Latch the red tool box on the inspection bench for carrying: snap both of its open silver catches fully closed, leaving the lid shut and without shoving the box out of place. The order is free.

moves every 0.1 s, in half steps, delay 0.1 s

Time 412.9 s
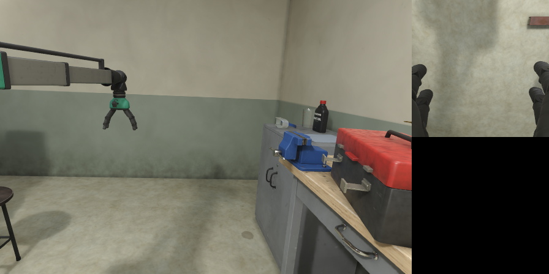C513 R396562558500600501400500494126t518426647i518574647m482574647r482426647e390501534

hold
R507500493501504498500
R521500483503510495500
R537500470507516493500
R551498457509522489500
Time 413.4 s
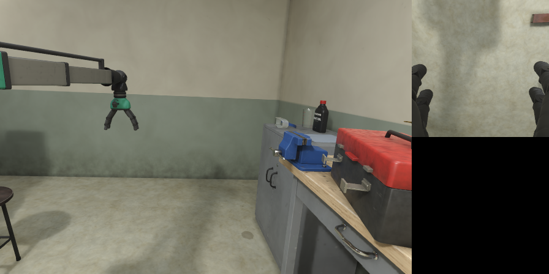C513 R400562555503600503400503501126t518426647i518574647m482574647r482426647e392501529

R562496447512526486500
R568496445513528485500
R571494441513530485500
R575492439511530483500
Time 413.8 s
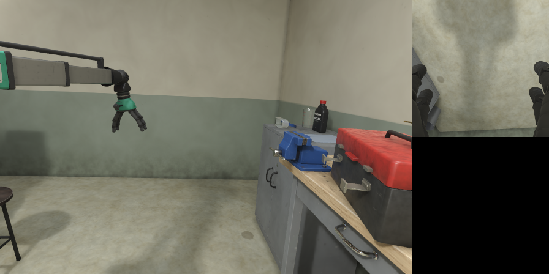C513 R415561543515598511404512523126t518426647i518574647m482574647r482426647e399501513

R575492439511530483500
R576490440513530485500
R576488438513530485500
R577486436510530485500
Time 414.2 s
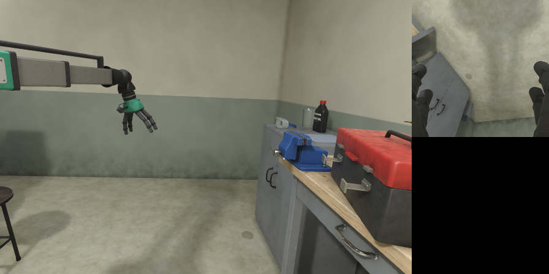C513 R430559531527595514412519543126t518426647i518574647m482574647r482426647e404501501

R578486437510530485500
R581484436513530485500
R580484435513530485500
R580484435511530483500
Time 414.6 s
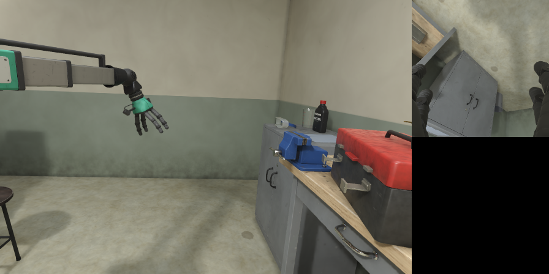C513 R448556517541590515427523564126t518426647i518574647m482574647r482426647e412501487

R580484438510528485500
R578482437512528486500
R580480435512528486500
R580482435510526485500
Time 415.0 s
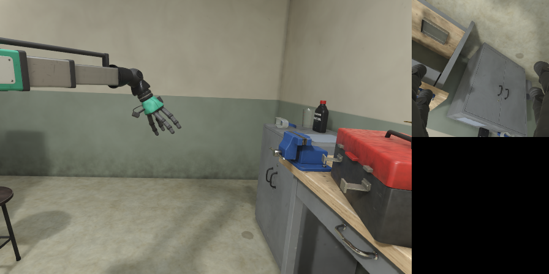C513 R469552501554583511448523582126t518426647i518574647m482574647r482426647e423501473

R580482438510526485500
R580482438509526487500
R581482436509524487500
R581482436509524487500
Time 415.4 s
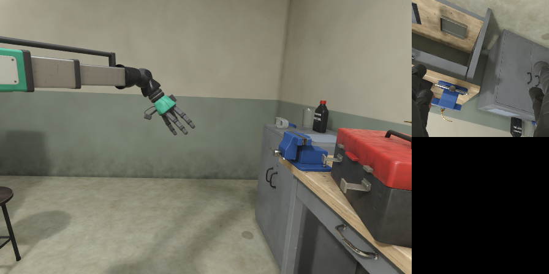C513 R487548487564576506467521592126t518426647i518574647m482574647r482426647e433501463

R580482435509524487500
R580482438508522488500
R581482436509522489500
R581484436509522489500
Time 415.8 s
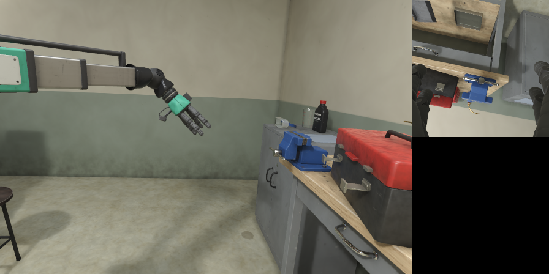C513 R502545475570571500482517597126t518426647i518574647m482574647r482426647e442501456

R581484436508520488500
R581486436508520488500
R581486436507520490500
R581486436507518490500
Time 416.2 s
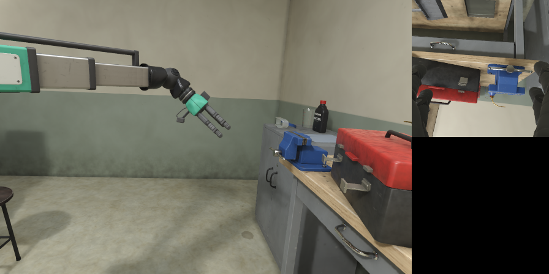C513 R523541458575566492501511599126t518426647i518574647m482574647r482426647e459500446

R581488436507516490500
R582488435506516492500
R581490436506516492500
R581490436506514492500
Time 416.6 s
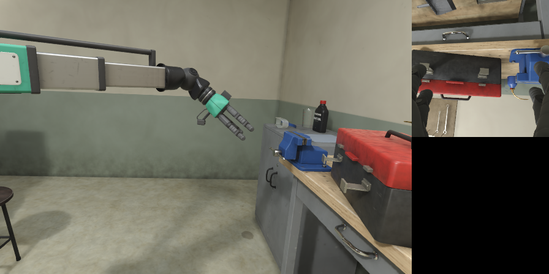C513 R541538444578561486514505599126t518426647i518574647m482574647r482426647e474500437

R581490436503512492500
R581492436503512492500
R578494441503510495500
R569496448502508497500
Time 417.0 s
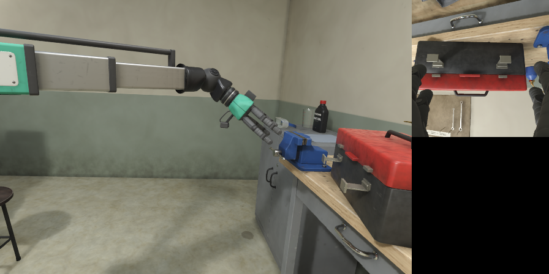C513 R559537430579558481522501597126t518426647i518574647m482574647r482426647e490501428

R553496456502504497500
R537498470
R522498481
hold
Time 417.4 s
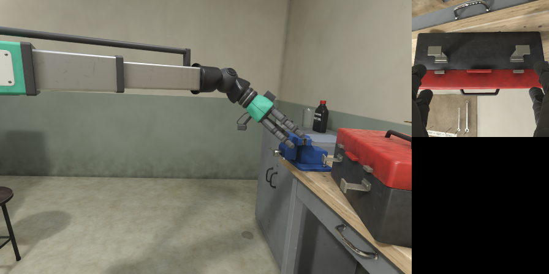C513 R568536423579558480524500597126t518426647i518574647m482574647r482426647e498500423

hold
R500500500
R500504500
R500514500e501516503
R500528500e501528503
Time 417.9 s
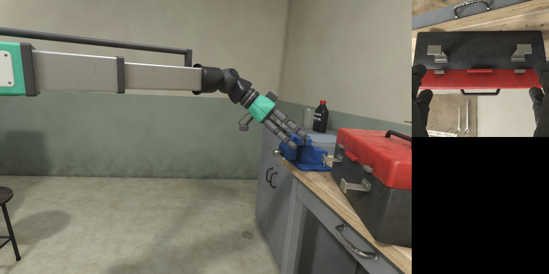C513 R568537422579557480524500597126t518426647i518574647m482574647r482426647e498501423

R500542500e502538501
R500552500e504544501
R500558500e506544502
R500556500e504544501
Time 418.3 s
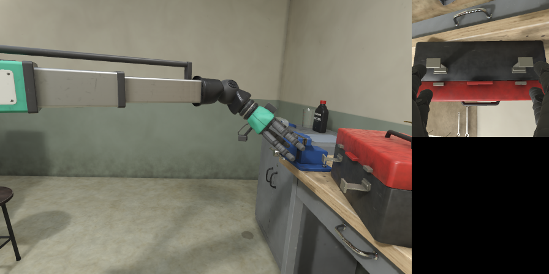C513 R568546423579558480524500597126t518426647i518574647m482574647r482426647e498509423

R500550500e502544501
R500548500e502542501
R500548500e502542501
R500550500e502544501
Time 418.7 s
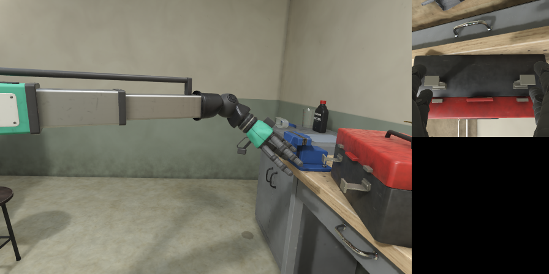C513 R568557423579559480524500597126t518426647i518574647m482574647r482426647e498521423

R500550500e502544501
R500548500e502544501
R500544500e499544502
R500534500e496540502
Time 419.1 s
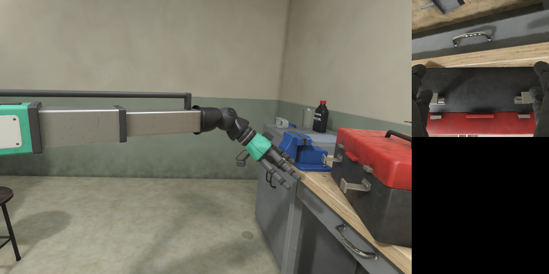C513 R568566423579559480524500597126t518426647i518574647m482574647r482426647e498529423

R500520500e498524503
hold
hold
hold
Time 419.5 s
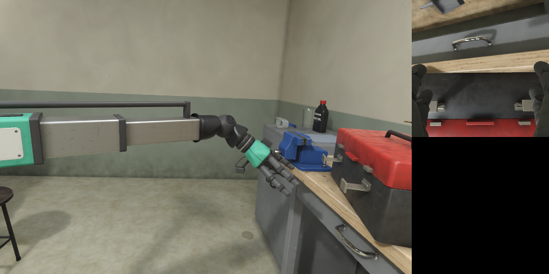C513 R568570423580557480524500597126t518426647i518574647m482574647r482426647e498534423

hold
R519500503500502500500
R543500507500504500500
R564502512501506503500
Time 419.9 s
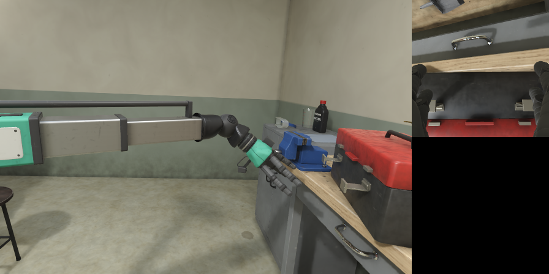C513 R571569423579557479525500597126t518426647i518574647m482574647r482426647e499534423

R572502515501508503500
R572502515500508500500
R567500511
R557486502498502492500
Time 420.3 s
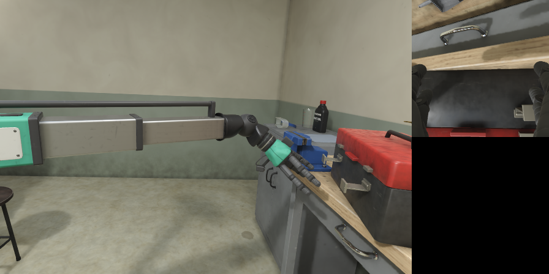C513 R586570426578558475530500595126t518426647i518574647m482574647r482426647e515534429

R545470494494502484500
R525458495493500478500
R514452497493500474500
R509452497492500476500
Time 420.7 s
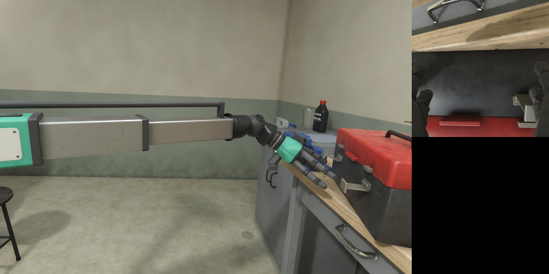C513 R595563425584547473531500595126t518426647i518574647m482574647r482426647e522534430

R514456497493500478500
R518466495495500482500
R521476495496500488500
R518486495
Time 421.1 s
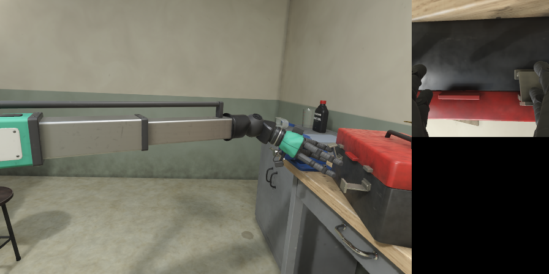C513 R598555424590533471531500595126t518426647i518574647m482574647r482426647e521534431

R515494496499500497500
R511498498
hold
R490504501501500503500
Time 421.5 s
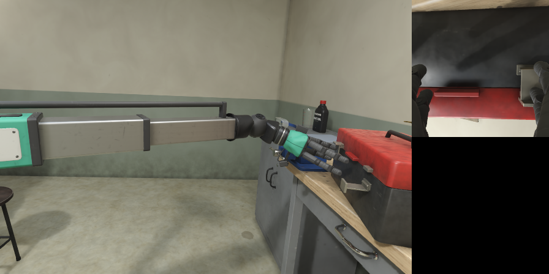C513 R601553424591531471530500595126t518426647i518574647m482574646r482426647e523534430

R476512500501500506500
R465526495506498513500
R462544484507494522500
R462554467508492527500
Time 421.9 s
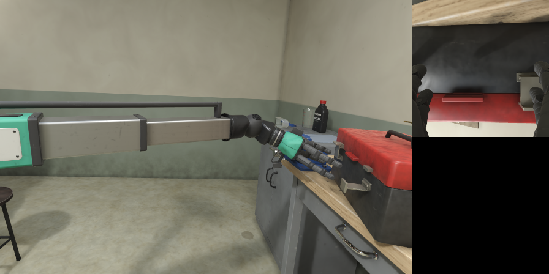C513 R595558423589538473529500596126t518426647i518574647m482574646r482426647e520534429

R462556453509490530500
R469546443507490526500
R480530443505490518500
R499504451501492503500
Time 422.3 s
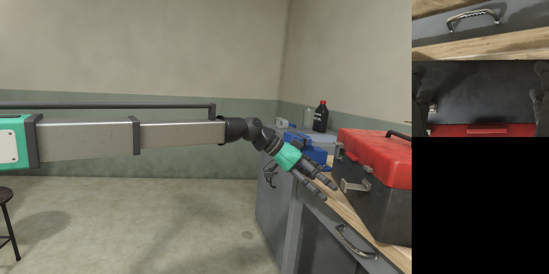C513 R588568412581555482522500598126t518426647i518574647m482574646r482426647e515534416

R513480466496496488500
R515462481495500479500
R512454493495500475500
R511454498495500475500
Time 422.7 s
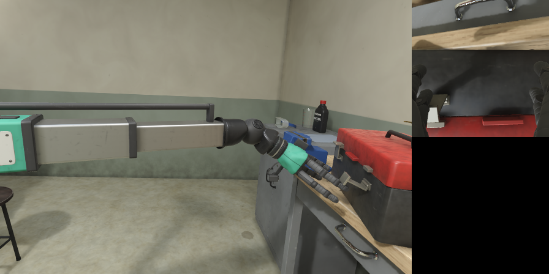C513 R590562406588544483519500598126t518426647i518574647m482574646r482426647e513534407

R514456497496500478500
R519466496497500483500
R521476495496500488500
R521486495
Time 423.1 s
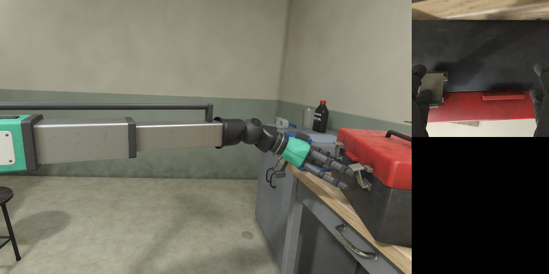C513 R593555405593533482519500598126t518426647i518574647m482574646r482426647e513534407

R518492495499500497500
hold
hold
R503500499
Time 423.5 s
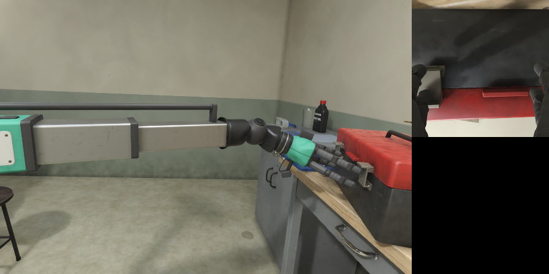C513 R596553405593531481520500598126t518426647i518574647m482574646r482425646e516534407

hold
R500500500
R485502504
R468502512
R445502528501502503500
R429504541
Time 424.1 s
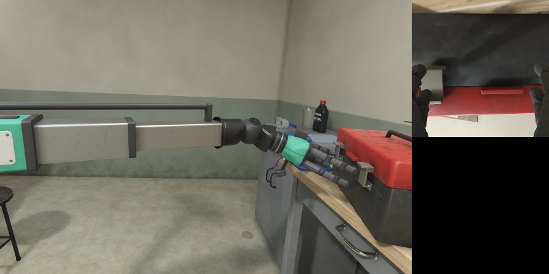C513 R589554408593531481520500598126t518426647i518574647m482574646r482426646e510534410

R419504552501504503500
R417506555501506503500
R431504550501506503500
R448502538502506501500
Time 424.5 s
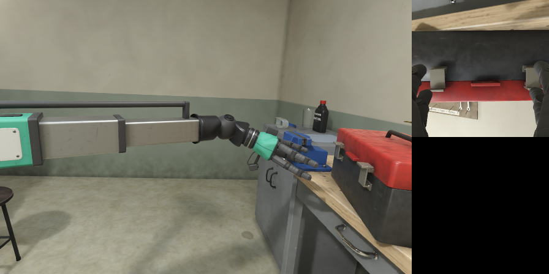C513 R572555419592533478524500597126t518426647i518574647m482574646r482426646e494534421

R472502520
hold
hold
hold
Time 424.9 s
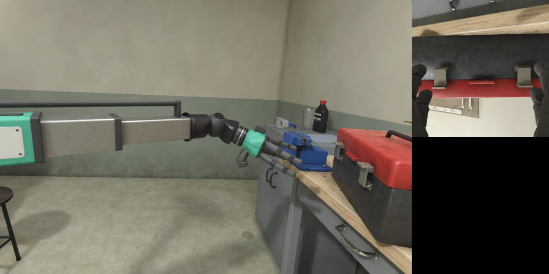C513 R569555421591533476525500597126t518426647i518574647m482574646r482426646e491534424

hold
R500500500
hold
hold
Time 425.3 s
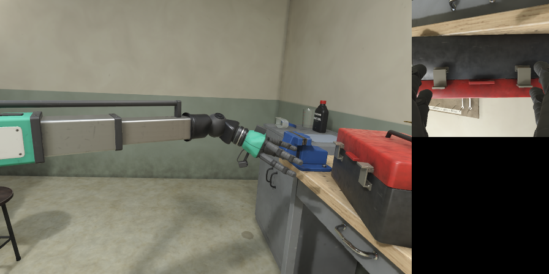C513 R569555421591533476525500597126t518426647i518574647m482574646r482426646e491534423

hold
hold
hold
hold
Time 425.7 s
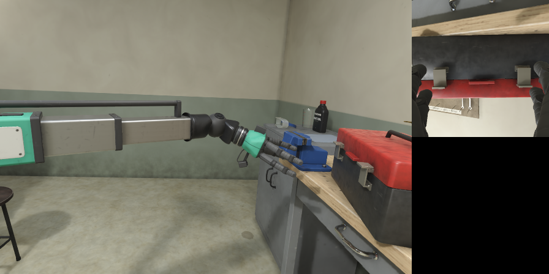C513 R569555421591533476525500597126t518426647i518574647m482574646r482426646e491534423

done
